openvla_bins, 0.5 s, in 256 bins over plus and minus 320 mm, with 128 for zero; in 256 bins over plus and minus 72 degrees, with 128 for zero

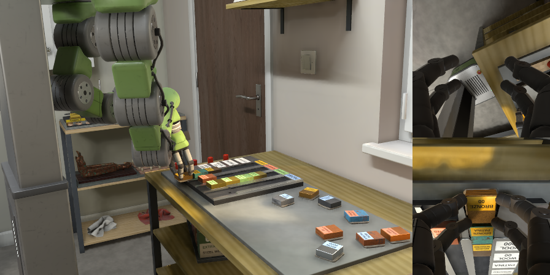R -81 118 1461, 20 93 31, -44 -20 88, 34, tips 19 -25 146, 18 26 146, -18 21 145, -18 -21 145. L -221 2 1642, 4 97 23, 100 -3 -6, 58, tips 18 38 147, 18 -37 147, -18 -37 147, -18 36 147. Base. Camera 498, -4 -97 -23

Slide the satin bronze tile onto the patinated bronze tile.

144 126 136 128 128 127 40 128 128 128 128 128 128 128 128 128 128 128 128 128 128 128 128 128 128 118 128 128 128 128 128 128 128 128 128 128 128 128 128 128 128
